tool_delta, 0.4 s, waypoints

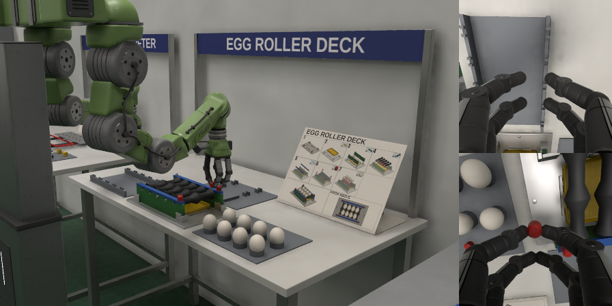R -37 457 1526, 1 100 0, -54 0 84, 12, tips 18 -15 146, 18 13 146, -18 6 144, -18 -6 144. L -418 446 1984, 0 100 0, 76 0 65, 22, tips 18 18 147, 18 -19 147, -18 -19 147, -18 19 146. Base. Camera 1434, 0 23 97, 100 0 0

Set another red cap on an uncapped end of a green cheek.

R547592500499501499488t500510496i500486494m500491496r500509496 L500500499500500500499t500500500i500500500m500501500r500500500 B500499500
